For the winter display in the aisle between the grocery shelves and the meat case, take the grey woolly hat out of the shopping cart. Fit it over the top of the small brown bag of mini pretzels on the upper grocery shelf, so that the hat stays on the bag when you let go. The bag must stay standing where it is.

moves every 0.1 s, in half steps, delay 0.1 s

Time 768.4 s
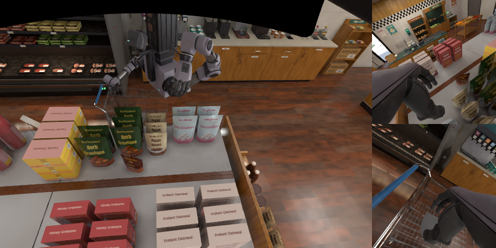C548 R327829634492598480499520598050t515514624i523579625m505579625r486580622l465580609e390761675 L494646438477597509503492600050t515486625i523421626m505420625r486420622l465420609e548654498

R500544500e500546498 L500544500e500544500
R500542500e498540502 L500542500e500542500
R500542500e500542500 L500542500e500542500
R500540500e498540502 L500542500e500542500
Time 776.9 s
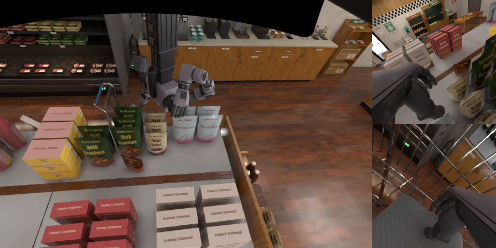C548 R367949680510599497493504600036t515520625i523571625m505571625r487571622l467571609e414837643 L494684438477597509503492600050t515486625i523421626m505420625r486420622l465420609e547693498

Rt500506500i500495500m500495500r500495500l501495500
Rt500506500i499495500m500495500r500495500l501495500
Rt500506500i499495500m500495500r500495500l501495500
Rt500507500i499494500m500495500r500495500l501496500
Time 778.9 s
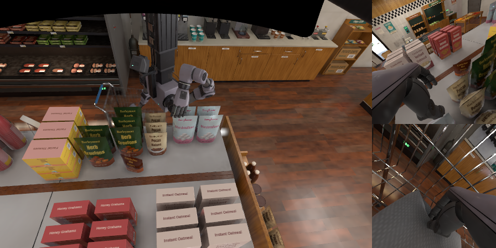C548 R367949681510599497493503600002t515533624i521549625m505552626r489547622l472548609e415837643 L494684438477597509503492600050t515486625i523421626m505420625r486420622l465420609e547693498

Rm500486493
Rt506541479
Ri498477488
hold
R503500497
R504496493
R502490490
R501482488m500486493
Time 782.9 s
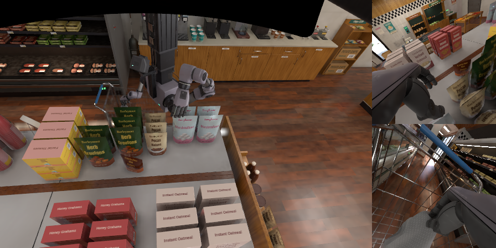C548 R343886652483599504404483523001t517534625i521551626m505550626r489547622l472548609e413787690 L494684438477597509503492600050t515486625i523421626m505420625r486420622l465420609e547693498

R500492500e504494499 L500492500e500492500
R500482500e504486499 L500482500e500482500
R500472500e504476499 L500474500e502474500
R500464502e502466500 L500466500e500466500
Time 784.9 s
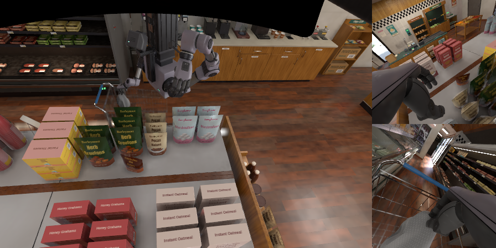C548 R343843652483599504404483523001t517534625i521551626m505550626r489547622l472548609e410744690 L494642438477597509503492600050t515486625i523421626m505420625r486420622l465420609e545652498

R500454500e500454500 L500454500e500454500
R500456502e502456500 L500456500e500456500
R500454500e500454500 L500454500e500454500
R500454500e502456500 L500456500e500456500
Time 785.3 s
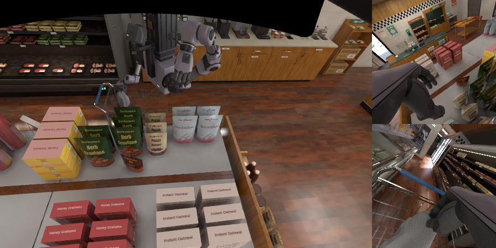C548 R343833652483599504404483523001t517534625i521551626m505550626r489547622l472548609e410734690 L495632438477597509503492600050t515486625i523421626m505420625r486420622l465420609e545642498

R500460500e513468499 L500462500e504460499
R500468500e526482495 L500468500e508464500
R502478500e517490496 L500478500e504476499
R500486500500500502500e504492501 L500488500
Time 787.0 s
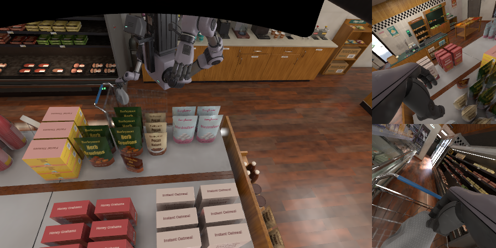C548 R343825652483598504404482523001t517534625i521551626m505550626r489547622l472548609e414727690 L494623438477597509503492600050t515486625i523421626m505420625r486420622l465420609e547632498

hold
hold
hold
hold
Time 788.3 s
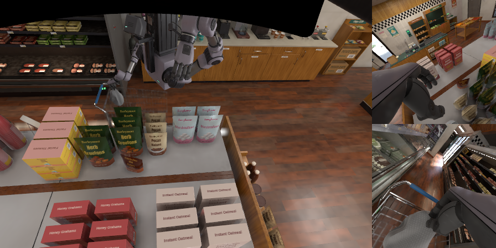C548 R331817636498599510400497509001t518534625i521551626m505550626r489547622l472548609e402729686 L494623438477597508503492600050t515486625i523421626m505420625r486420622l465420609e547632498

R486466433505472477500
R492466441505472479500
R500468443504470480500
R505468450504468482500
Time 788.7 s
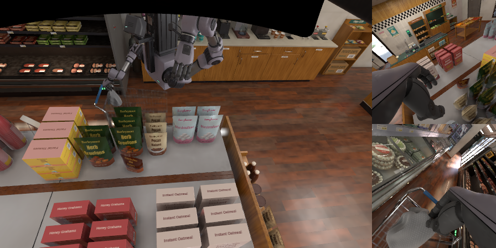C548 R329809622512598515402514489001t518534625i521550626m505549626r489547622l472548609e394731682 L494623438477597508503492600050t515486625i523421626m505420625r486420622l465420609e547632498

R509468451502468482500
R510466455501468484500
R514466456501466484500
R515466458501466484500
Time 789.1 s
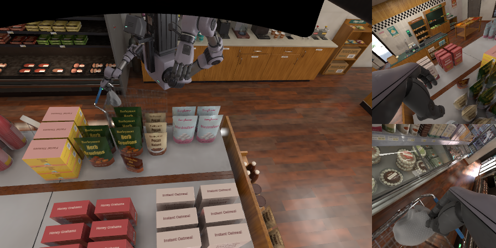C548 R332802612520596521410526466001t519534625i521550626m505549626r489547622l472548609e389731679 L494623438477597509503492600050t515486625i523421626m505420625r486420622l465420609e547632498

R516468463499468485500m500488493
R518468463499466487500
R519466469501466488500
R522468466499466487500
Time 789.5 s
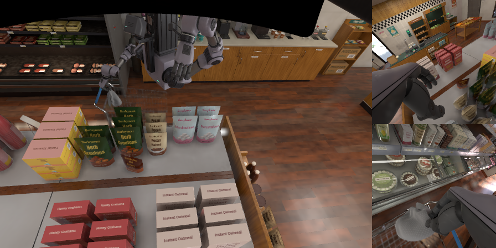C548 R335795605523594527424534445000t519534625i521551626m505549626r489547622l472548609e384730677 L494623438477597509503492600050t515486625i523421626m505420625r486420622l465420609e547632498

R520466474500466490500
R522466474498464489500
R524468476498466489500
R523468478500466490500
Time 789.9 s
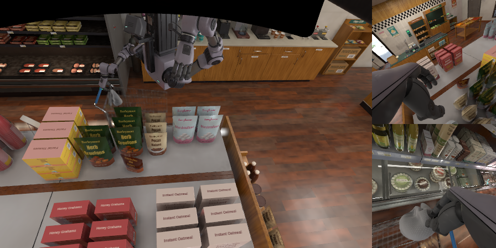C548 R340788599522592532443539428000t520534625i521551626m505548626r489547622l472548609e379728675 L494623438477597509503492600050t515486625i523421626m505420625r486420622l465420609e547632498

R525470479498466491500
R525468481498464491500t501541479
R523470487499468494500
R522476484497474493500
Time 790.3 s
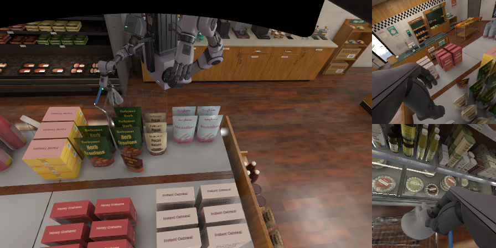C548 R345781595519591537466541415000t520535625i521551626m505548625r489547622l472548609e377728673 L494623438477597509503492600050t515486625i523421626m505420625r486420622l465420609e547632498

R511482494499482496500
R507488495500486498500
R505496497500494498500
hold
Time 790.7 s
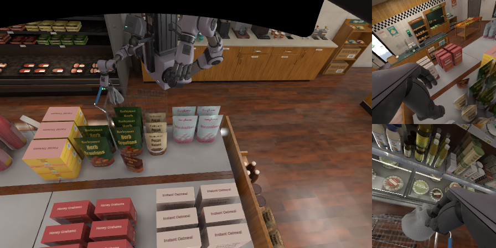C548 R348778593516591538478541412000t520535625i521551626m505548625r489547622l472548609e376730672 L495623438477597508503492600050t515486625i523421626m505420625r486420622l465420609e547632498

R500500502
hold
hold
hold
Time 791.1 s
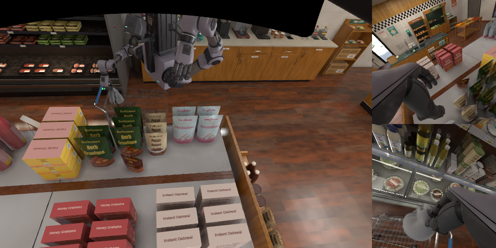C548 R348778593517591538478541412000t520535625i521551626m505548625r489547622l472548609e375729672 L494623438477597509503492600050t515486625i523421626m505420625r486420622l465420609e547632498

hold
hold
hold
hold
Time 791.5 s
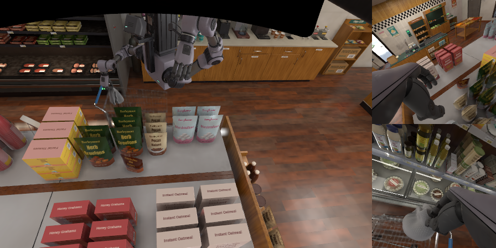C548 R348778593517591538478541412000t520535625i521551626m505548625r489547622l472548609e375729672 L494623438477597509503492600050t515486625i523421626m505420625r486420622l465420609e547632498

hold
hold
hold
R490498508502496502500
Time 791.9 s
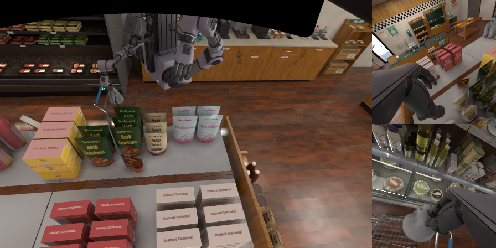C548 R348778593517591538478541412000t520535625i521551626m505548625r489547622l472548609e375729672 L494623438477597509503492600050t515486625i523421626m505420625r486420622l465420609e547632498

R480496516505494503500
R463492531511490506500
R450490540514486509500
R432482557520482511500
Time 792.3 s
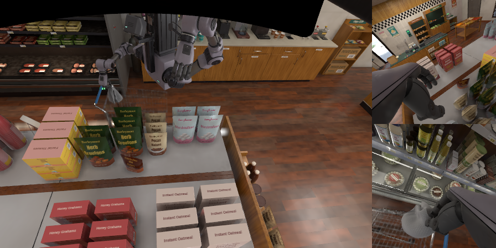C548 R342777598511589544481545413000t520535625i521551626m505548625r489547622l472548609e374724673 L495623438477597508503492600050t515486625i523421626m505420625r486420622l465420609e547632498

R427478562522480511500e479442502
R422470565522478511500e477418501
R422462567524478511500e480408500
R427456562522480511500e484442497
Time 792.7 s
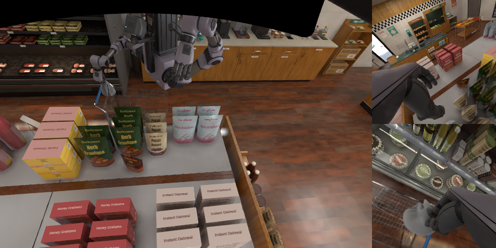C548 R326772612497581558490558419000t521535625i521551626m505548625r489547622l472548609e369710673 L494623438477597509503492600050t515486625i523421626m505420625r486420622l465420609e547632498

R428452560522480511500e491454496
R430446558523482509500e491444496
R432440559523482509500e488434489
R435434553521482509500e493436486
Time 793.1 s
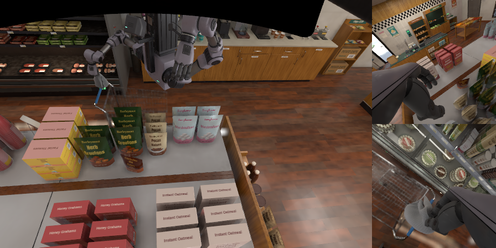C548 R310761625483570569496570428000t521535625i521551626m505548625r489547622l472548609e366698672 L495623438477597509503492600050t515486625i523421626m505420625r486420622l465420609e547632498

R438432550521484507500
R440426548521484507500
R443420545521484509500
R448420542519484506500
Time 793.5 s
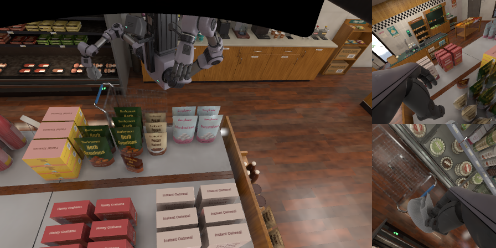C548 R296745637470558576501580439000t521535625i521551626m505548625r489547622l472548609e365683669 L494623438477597509503492600050t515486625i523421626m505420625r486420622l465420609e547632498

R450416540521484507500
R453410537521486507500
R456408531519486506500
R459404528519486506500
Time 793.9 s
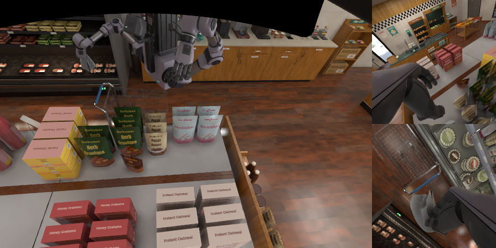C548 R285726645459545579503588452000t521535625i521551626m505547625r489547622l472548609e365671666 L495623438477597509503492600050t515486625i523421626m505420625r486420622l465420609e547632498

R464404525519486506500
R466400523521486507500
R471400520520488504500
R474396517520488504500
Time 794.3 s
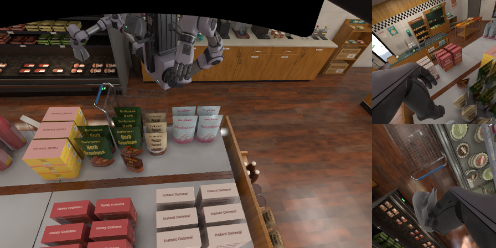C548 R277705650449532580503594465000t521535625i521551626m505547625r489547622l472548609e367660661 L495623438477597509503492600050t515486625i523421626m505420625r486420622l465420609e547632498

R477394511520488504500
R482394508519488506500
R484392507519488506500
R489394504520488504500
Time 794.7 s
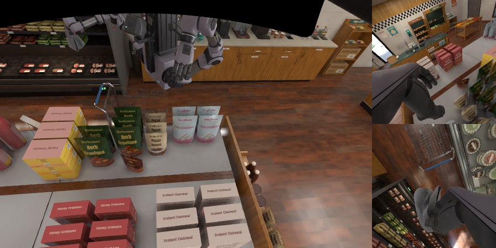C548 R273682653441519579503598478000t521535625i521551626m505547625r489547622l472548609e369649654 L494623438477597509503492600050t515486625i523421626m505420625r486420622l465420609e547632498

R492390498520488504500
R495394495520490504500
R498394491519490506500
R502406490517490506500
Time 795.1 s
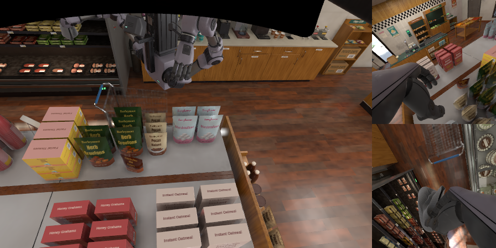C548 R271658652435507576501600492000t521535625i521551626m505547625r489547622l472548609e373639647 L494623438477597509503492600050t515486625i523421626m505420625r486420622l465420609e547632498

R504418491516492503500
R503442495510494502500
R503462497506496501500
R500482498504498501500
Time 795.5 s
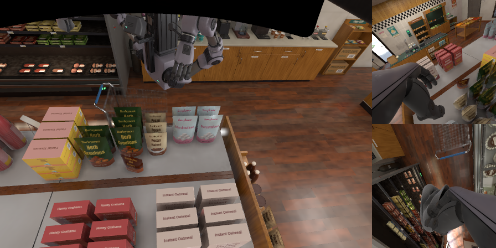C548 R271643651430499572499600501000t521535625i521551626m505547625r489547622l472548609e376634641 L494623438477597509503492600050t515486625i523421626m505420625r486420622l465420609e547632498

hold
hold
hold
hold
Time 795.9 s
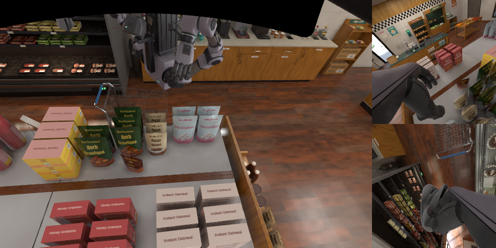C548 R271641650430498571499600502000t521535625i521551626m505547625r489547622l472548609e377633640 L494623438477597509503492600050t515486625i523421626m505420625r486420622l465420609e547632498

hold
hold
B499503506
B497508518
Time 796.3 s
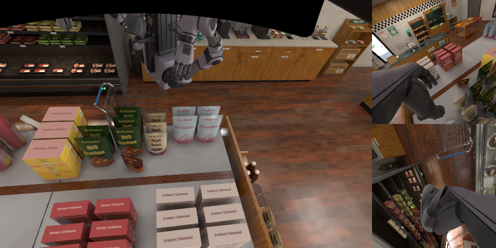C548 R271641650430498571499600502000t521535625i521551626m505547625r489547622l472548609e377633640 L495623438477597509503492600050t515486625i523421626m505420625r486420622l465420609e547632498

B494514531
B491520542
B489524552
B487528563
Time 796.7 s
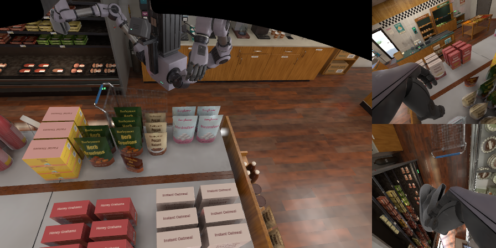C548 R271641627423498564499600502000t521535625i521551626m505547625r489547622l472548609e376633630 L514623438476597506493492599050t515486625i523421626m505420625r486420622l465420609e557632502

B485532570
B484534575
B483535578
B484535577
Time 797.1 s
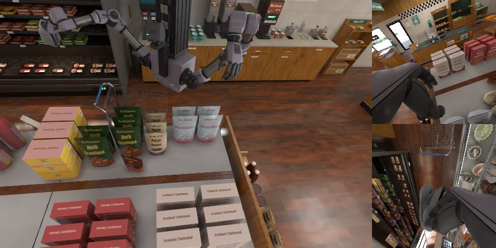C548 R278641578412498547498600502000t521535625i521551626m505547625r489547622l472548609e380633604 L555623444475597501472492596050t515486625i523421626m505420625r486420622l465420609e583632515

B484534575
B484533574
B485530568
B488527559
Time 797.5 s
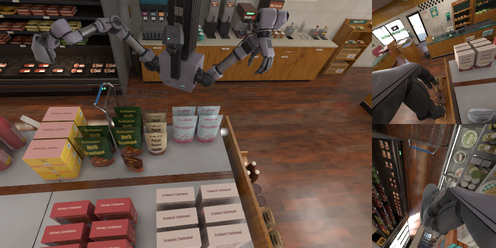C548 R296641529404498526498600501000t521535625i521551626m505547625r489547622l472548609e390633577 L596623460475597495452492587050t515486625i523421626m505420625r486420622l465420609e608632536

B490523551
B492518539
B495512527
B498506514
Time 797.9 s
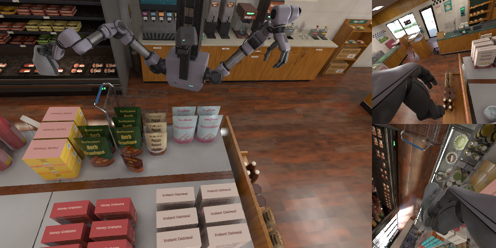C548 R312641502401498513498600501000t521535625i521551626m505547625r489547622l472548609e400633560 L619623475476597492440492580050t515486625i523421626m505420625r486420622l465420609e621632553

B500503507
B503505511
B506511524
B509518538
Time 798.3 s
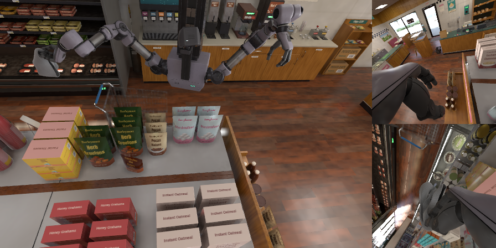C548 R316641494400498509498600501000t521535625i521551626m505547625r489547622l472548609e402633556 L624623477477597491438492578050t515486625i523421626m505420625r486420622l465420609e624632557

B512524549
B514529559
Rm500489494 B515533566
B516535572
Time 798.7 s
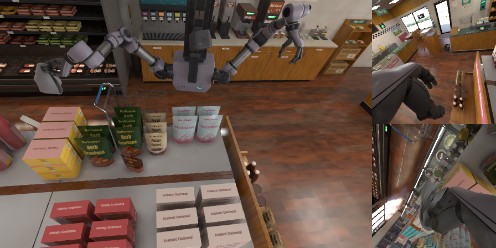C548 R339641457400498494498600500000t521535625i521551626m505547625r489547622l472548609e413633534 L645623488478597488427492567050t515486625i523421626m505420625r486420622l465420609e632632565

B518537577
B518537577
B517538578
B516536575
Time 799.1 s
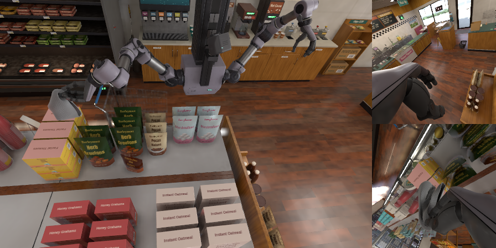C548 R388641404405498469498600500000t521535625i521551626m505547626r489547622l472548609e443633495 L677623512482597482412492546050t515486625i523421626m505420625r486420622l465420609e645632586

R500500502 B516533569
B515529561
B512525552
B509520541
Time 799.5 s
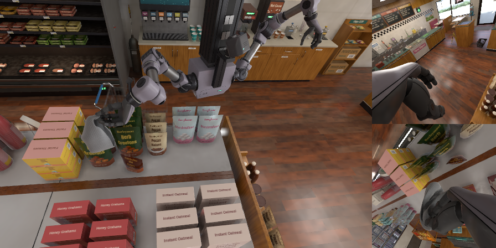C548 R427641377412498453498600500000t521535625i521551626m505547626r489547622l472548609e463633478 L694623533485597480405492531050t515486625i523421626m505420625r486420622l465420609e650632598

B507515531
B505508517
hold
hold
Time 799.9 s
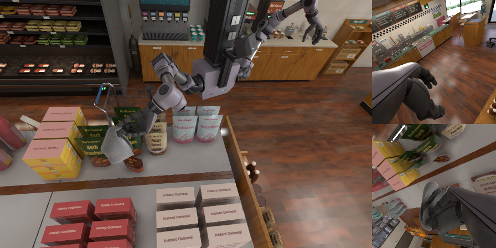C548 R447641367416498446498600499000t521535625i521551626m505548626r489547622l472548609e478633469 L700623543487597479403492523050t515486625i523421626m505420625r486420622l465420609e651632606

hold
hold
hold
hold
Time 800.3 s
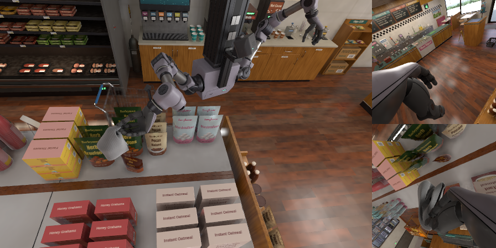C548 R446641368416498446498600499000t521535625i521551626m505548626r489547622l472548609e477633469 L700623543487597479403492524050t515486625i523421626m505420625r486420622l465420609e651632606

hold
hold
hold
hold
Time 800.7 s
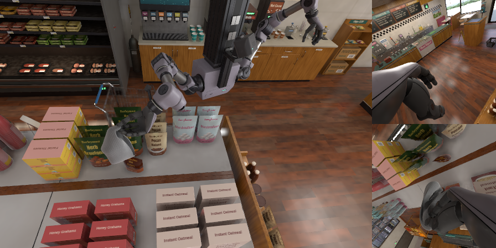C548 R446641368416498446498600499000t521535625i521551626m505548626r489547622l472548609e477633469 L700623543487597479403492523050t515486625i523421626m505420625r486420622l465420609e651632606

hold
hold
hold
hold
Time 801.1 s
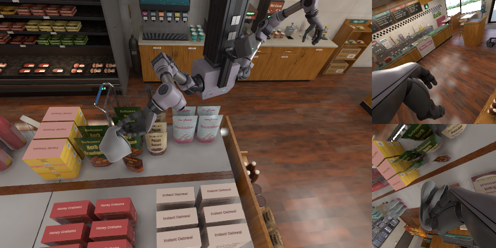C548 R446641368416498446498600499000t521535625i521551626m505548626r489547622l472548609e477633469 L700623543487597479403492523050t515486625i523421626m505420625r486420622l465420609e651632606

hold
hold
hold
hold
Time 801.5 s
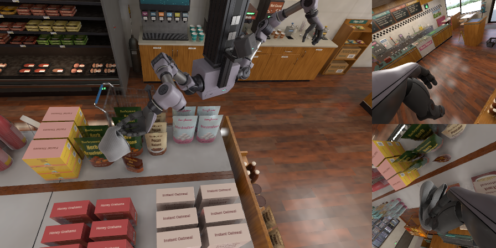C548 R446641368416498446498600499000t521535625i521551626m505548626r489547622l472548609e477633469 L700623543487597479403492523050t515486625i523421626m505420625r486420622l465420609e651632606

hold
hold
hold
hold
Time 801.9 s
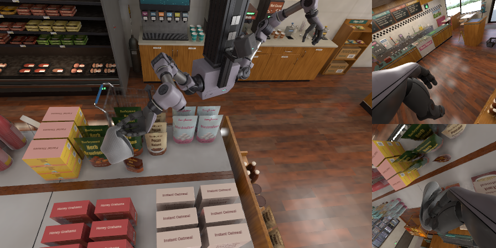C548 R446641368416498446498600499000t521535625i521551626m505548626r489547622l472548609e477633469 L700623543487597479403492523050t515486625i523421626m505420625r486420622l465420609e651632606

hold
hold
hold
hold
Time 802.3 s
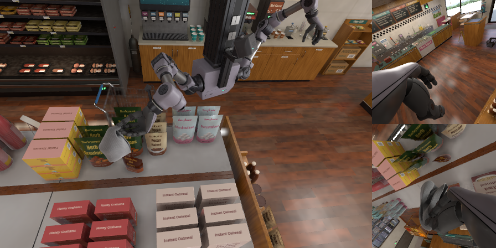C548 R446641368416498446498600499000t521535625i521551626m505548626r489547622l472548609e477633469 L700623543487597479403492523050t515486625i523421626m505420625r486420622l465420609e651632606

hold
hold
hold
hold
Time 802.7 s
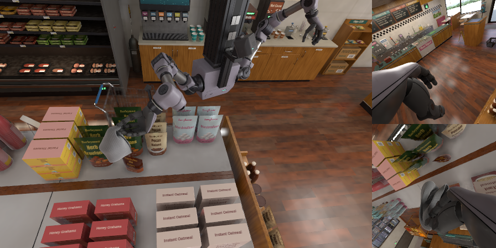C548 R446641368416498446498600499000t521535625i521551626m505548626r489547622l472548609e477633469 L700623543487597479403492523050t515486625i523421626m505420625r486420622l465420609e651632606

hold
hold
hold
hold
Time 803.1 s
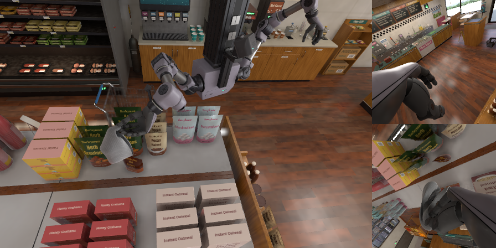C548 R446641368416498446498600499000t521535625i521551626m505548626r489547622l472548609e477633469 L700623543487597479403492523050t515486625i523421626m505420625r486420622l465420609e651632606

hold
hold
hold
hold
